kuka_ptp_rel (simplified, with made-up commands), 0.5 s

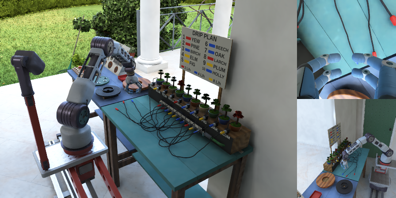R joints 56 45 81 -11 50 -104, 629 -574 98, -9 -13 -99, 56 81 -16, 21, tips 19 -18 131, 18 19 130, -18 18 131, -18 -19 131. Torso joints 408. Base. Camera -831 299 915, 73 -50 -46, -56 -83 0

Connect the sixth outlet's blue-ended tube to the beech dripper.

PTP_REL {A1 -2.06, A2 2.85, A3 3.20, A4 -3.15, A5 -9.38, A6 -11.92}
GRIP(20.8)
